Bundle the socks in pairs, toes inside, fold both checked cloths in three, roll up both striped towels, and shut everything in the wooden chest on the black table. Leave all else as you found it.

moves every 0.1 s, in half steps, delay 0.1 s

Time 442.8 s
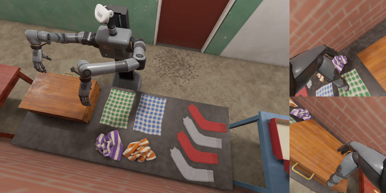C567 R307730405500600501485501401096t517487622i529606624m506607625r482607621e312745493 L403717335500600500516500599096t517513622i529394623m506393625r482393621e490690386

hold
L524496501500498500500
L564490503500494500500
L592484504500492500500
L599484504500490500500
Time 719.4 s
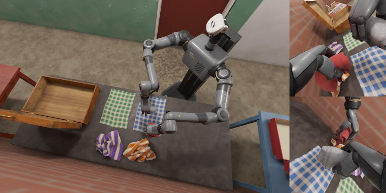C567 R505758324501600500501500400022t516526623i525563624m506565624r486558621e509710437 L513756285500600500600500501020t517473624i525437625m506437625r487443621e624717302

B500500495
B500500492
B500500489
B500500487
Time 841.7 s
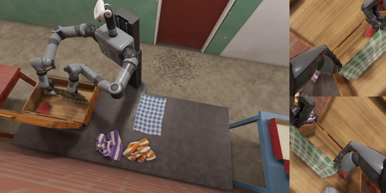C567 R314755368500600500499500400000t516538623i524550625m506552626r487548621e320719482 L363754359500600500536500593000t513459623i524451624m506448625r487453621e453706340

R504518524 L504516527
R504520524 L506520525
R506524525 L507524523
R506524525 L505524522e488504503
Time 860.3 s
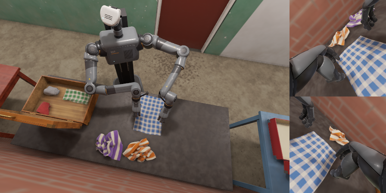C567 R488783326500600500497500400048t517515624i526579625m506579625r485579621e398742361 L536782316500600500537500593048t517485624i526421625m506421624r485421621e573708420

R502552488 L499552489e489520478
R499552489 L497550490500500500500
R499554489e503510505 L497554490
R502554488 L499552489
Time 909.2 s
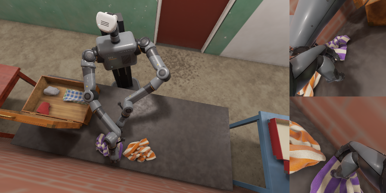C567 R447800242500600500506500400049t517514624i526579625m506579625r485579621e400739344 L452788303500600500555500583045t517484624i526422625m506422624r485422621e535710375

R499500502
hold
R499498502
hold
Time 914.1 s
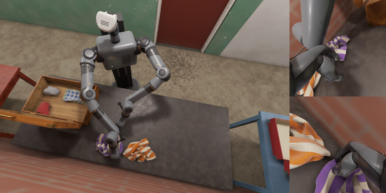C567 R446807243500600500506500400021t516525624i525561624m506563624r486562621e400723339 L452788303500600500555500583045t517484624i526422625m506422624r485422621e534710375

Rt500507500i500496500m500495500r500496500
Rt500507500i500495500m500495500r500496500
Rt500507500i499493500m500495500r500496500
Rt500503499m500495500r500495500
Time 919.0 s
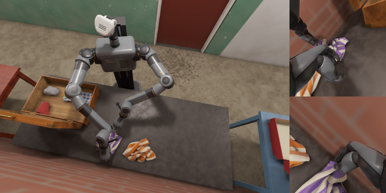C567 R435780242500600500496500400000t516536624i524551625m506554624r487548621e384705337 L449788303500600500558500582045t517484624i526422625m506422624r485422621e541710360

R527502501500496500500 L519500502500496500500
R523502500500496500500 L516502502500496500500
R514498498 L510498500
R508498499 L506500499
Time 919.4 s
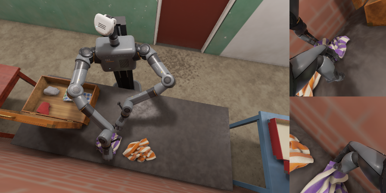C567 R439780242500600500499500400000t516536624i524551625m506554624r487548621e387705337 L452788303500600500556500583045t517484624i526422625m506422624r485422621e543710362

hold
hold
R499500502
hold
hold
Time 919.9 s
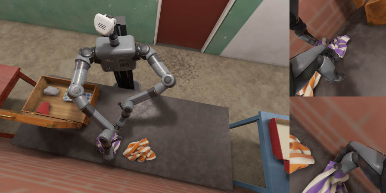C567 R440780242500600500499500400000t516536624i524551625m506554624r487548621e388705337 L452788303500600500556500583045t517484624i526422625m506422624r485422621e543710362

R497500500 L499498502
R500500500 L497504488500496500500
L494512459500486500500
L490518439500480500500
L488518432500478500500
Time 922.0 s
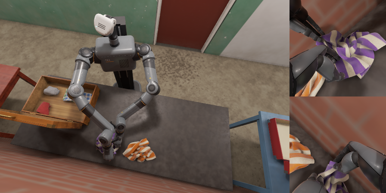C567 R440780242500600500499500400000t516536623i524551625m506554624r487548621e388706337 L446799270500600500525500597045t517484624i526422625m506422624r485422621e517723353

hold
hold
L500508500e501510498
L501514498e498514499
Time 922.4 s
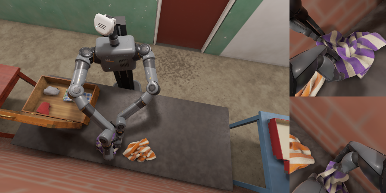C567 R440780242500600500499500400000t516536623i524551625m506554624r487548621e387706337 L446799270500600500525500597045t517484624i526422625m506422624r485422621e517724353

L501518498
L500514500
L500518503
L499518502
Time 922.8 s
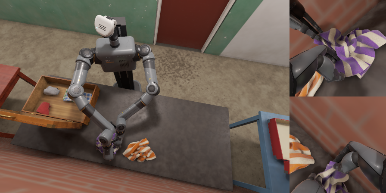C567 R440780242500600500499500400000t516536623i524551625m506554625r487548621e387706337 L446803270500600500525500597045t517484624i526422625m506422624r485422621e516726353

L499518502
L500518500
hold
Rm500487493 L500508503501500498500
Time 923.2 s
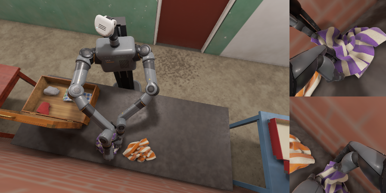C567 R440781242500600500499500400000t516536624i524551625m506554625r487548621e387706337 L446806270499600499525501597045t517484624i526423625m506423624r485422621e515728353

Lm500499501
hold
hold
L503506500t500496500i500503500m500502501r500503500
L505504497t500495500i500505500m500504501r500505500
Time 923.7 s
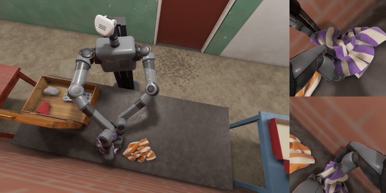C567 R440780243500600500499500400000t516536624i524551625m506554625r487548621e387707337 L446805270500600499525501597045t517484624i526422625m506422624r485422621e515728353

L507502495t500495500m500505500
L507502495t500495500i499506500m500505500r500505500
L507500495t500495500i499506500m500506500r500505500
L507498495i499506500r500505500
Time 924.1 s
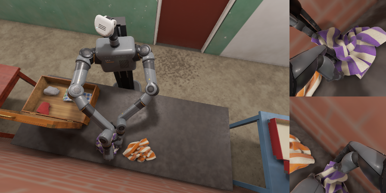C567 R440781242500600500498500400000t516536624i524551625m506554625r487548621e387706337 L447805269500600499526501597035t517479624i526427625m506427625r485428621e515727353

L507498495t500495500i499506500m500505500r500505500
L507498495t500495500i499507500m500506500r500505500
L507496495t500495500i499507500m500506500r500505500
L505496494t500495500i499507500m500506500r500505500
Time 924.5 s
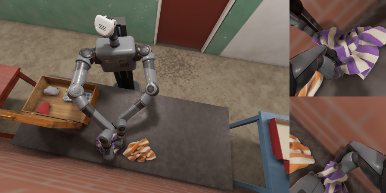C567 R440780242500600500498500400000t516536624i524551625m506554625r487548621e387706337 L448804268500600500525500597023t517474624i525435625m506433625r486434621e515727353

L505494494t500495500i499507500m500506500r500505500
L502494494t500495500i499507500m500506500r500505500
L505494494t500494499i499507499m500506499r500505500
L505494494t500494499i499508499m500506499r500505500
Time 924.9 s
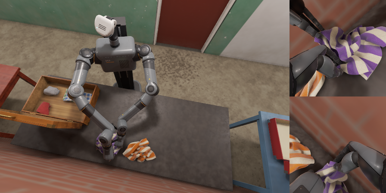C567 R440780242500600500499500400000t516536624i524551625m506554625r487548621e387706337 L449803266500600500525500597010t517468624i524443625m506440625r486440621e515726353

L505494494t500494500i499507499m500506500r500505500
L504494495i499506499m500505500r500506500
L504494495t500494500m500505500r501506500
L504494495t500492499m500506499r501506500
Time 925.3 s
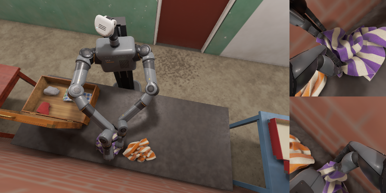C567 R440780242500600500499500400000t516536624i524551625m506554625r487548621e387706337 L450802265500600500525500597002t517466625i524448625m506446625r487447621e515726353

L502496497t500496499m500506500r500505500
Lt501488496i499507497m500504498
Lt503471489i499516493m500508495
L500500500t506458478i498524488m500512492
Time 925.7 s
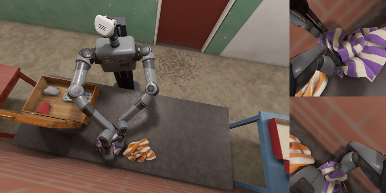C567 R440780242500600500499500400000t516536624i524551625m506554625r487548621e387706337 L450802265500600500525500597000t516465625i524448625m506448626r487452621e515725352

Lt507455475i498527486m500514492
hold
hold
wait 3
R491474508500498500500 L512474514500504500500
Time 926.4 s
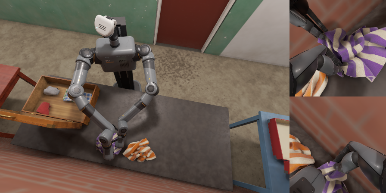C567 R440780242500600500499500400000t516536624i524551625m506554625r487548621e387706337 L450802264500600500525500597000t516462624i524449625m506447625r487453621e515725352

R482450516500496500500 L522448527500508500500e557460505
R477436520500494500500 L528432532500510500500e565450508
R477436523500494500500 L525434536502510501500e558450510
R476440527499494502500 L526436531502508501500
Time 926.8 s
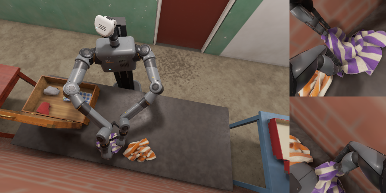C567 R437771246500600500502500400000t516536624i524551625m506554625r487548621e378699339 L454791270500600499531501595000t516462624i524449625m506447625r487453621e527716354

R475442534499494502500 L524436527503508500500
R475442539500494500500 L524436527503508500500
R473438540500494500500e453454527 L524434527501508498500
R473440540502494501500e456458529 L527434527501506498500
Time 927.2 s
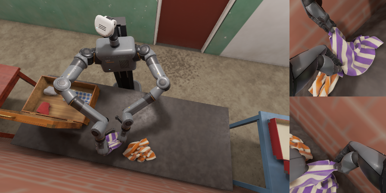C567 R432760254501600500506500400000t516536623i524551625m506554625r487548621e367690343 L459776276499600499537501593000t516462624i524449625m506447625r487453621e537707358

R476440540500494503500e458464530 L527434527504506498500
R479438539500496503500m500486493 L525436523504504498500
R482436539500496503500i498472485 L522436517504504498500
R482436542500496503500 L520436516
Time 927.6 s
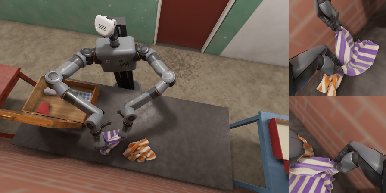C567 R430747263501600500510500401000t518537623i524552625m506553625r487548621e359683349 L462761281499600499542501591000t516462624i524448625m506446626r487453621e543699362

R484436543500496503500 L520436516502500497500e516462518
R485438542500496503500 L519436515501500498500e513460518
R485436542500496503500 L520436516501502498500
R484438543500496503500 L522436515
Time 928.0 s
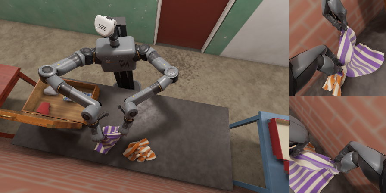C567 R429735273501600499514499401000t518538623i524552626m506553625r487548621e353678356 L464746284499600499544502590000t516462624i524448625m506446626r487453621e546691366

R484438543500496503500e478470534 L522436515502500497500
R485436542 L518438512
R486434540 L517440511
R487432538 L517442508
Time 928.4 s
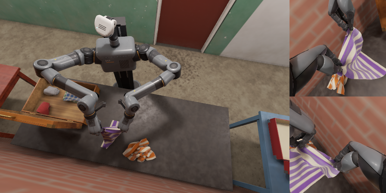C567 R428722282502600499517499401000t518538623i524553626m506552625r487548621e349673362 L465731288499600499546502589000t516461624i524448625m506446626r487453621e547685369

R487432538 L516440505
R489434540 L518440506
R489434540 L518442506502496497500e498472512
R488432541 L518440506
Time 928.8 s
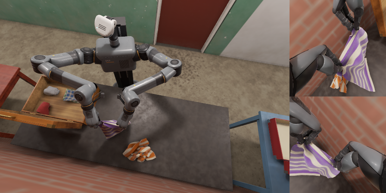C567 R428708290502600499517499401000t518539623i524554626m506552625r487548621e347669367 L465717291499600499547501588000t516461624i524448625m506446626r487453621e547680371

R486436540 L519446505
R486458524 L518468499
L519492495
hold
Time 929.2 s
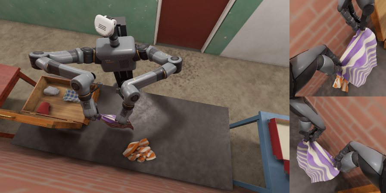C567 R428698297502600499517499401000t518540623i524556626m506553625r487548621e347667369 L465707293499600499547501588000t515461624i524448625m506446626r487453621e546677372

hold
R487496500
hold
hold
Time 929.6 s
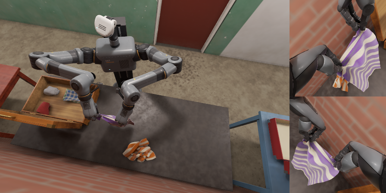C567 R428698297502600499517499401000t518540623i524556626m506553625r487548621e347667369 L465707293499600500547501588000t515461624i524448625m506446626r487453621e546677372

hold
hold
hold
hold
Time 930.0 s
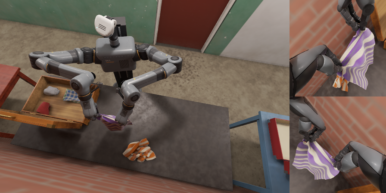C567 R428698297502600499517499401000t518540623i524556626m506553625r487548621e347667369 L465707293499600500547501588000t515461624i524448625m506446626r487453621e546677372

hold
hold
hold
hold
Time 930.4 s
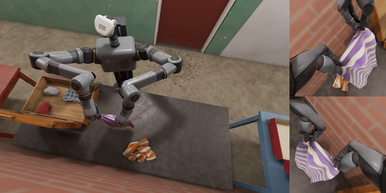C567 R428698297502600499517499401000t518540623i524556626m506553625r487548621e347667369 L465707293499600500547501588000t515461624i524448625m506446626r487453621e546677372

hold
hold
hold
hold
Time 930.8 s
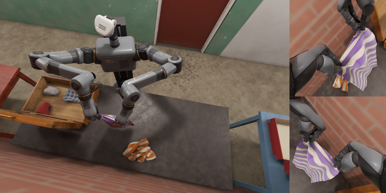C567 R428698297502600499517499401000t518540623i524556626m506553625r487548621e347667369 L465707293499600500547501588000t515461624i524448625m506446626r487453621e546677372

hold
hold
hold
hold
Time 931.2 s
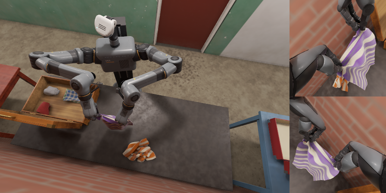C567 R428698297502600499517499401000t518540623i524556626m506553625r487548621e347667369 L465707293499600500547501588000t515461624i524448625m506446626r487453621e546677372

hold
hold
hold
hold
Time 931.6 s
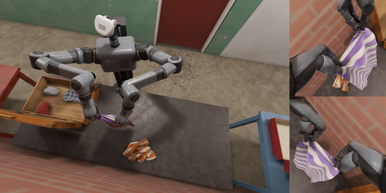C567 R428698297502600499517499401000t518540623i524556626m506553625r487548621e347667369 L465707293499600500547501588000t515461624i524448625m506446626r487453621e546677372

hold
hold
hold
hold
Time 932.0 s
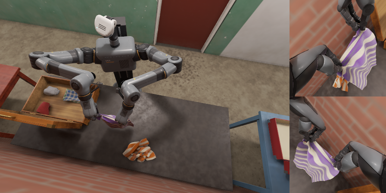C567 R428698297502600499517499401000t518540623i524556626m506553625r487548621e347667369 L465707293499600500547501588000t515461624i524448625m506446626r487453621e546677372

hold
hold
hold
hold
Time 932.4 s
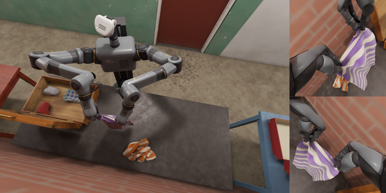C567 R428698297502600499517499401000t518540623i524556626m506553625r487548621e347667369 L465707293499600500547501588000t515461624i524448625m506446626r487453621e546677372

hold
hold
hold
hold
